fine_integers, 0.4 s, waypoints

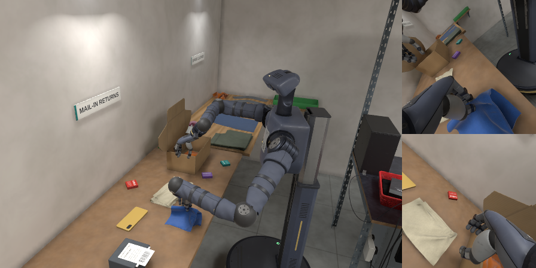R 547 -29 973, 2 0 -100, 99 -13 2, 40, tips 15 19 124, 21 75 125, 4 74 125, -12 75 121, -27 76 110. L 475 247 843, 0 -2 -100, 19 98 -2, 0, tips 15 -37 125, 22 -51 126, 3 -52 126, -13 -47 122, -28 -49 109. Base. Camera 305 1367 1742, 10 -91 -41, -99 -12 3
54660,-2939,97300,23522,20588,173,4011,1486,1930,12414,2071,7455,12520,411,7426,12538,-1238,7504,12150,-2727,7635,10964,47490,24739,84304,-2992,-31264,251,0,1481,-3709,12504,2152,-5117,12592,282,-5181,12583,-1278,-4684,12153,-2794,-4928,10895,0,0,0

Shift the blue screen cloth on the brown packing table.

54651,-2931,97304,23521,20589,174,3946,1497,1977,12427,2067,7462,12517,415,7433,12535,-1235,7511,12146,-2722,7654,10963,47077,23124,82743,-2991,-31275,279,0,1877,-7063,10920,1884,-3124,11692,483,-4250,12100,-1277,-4673,12150,-2785,-4925,10896,-43,0,1
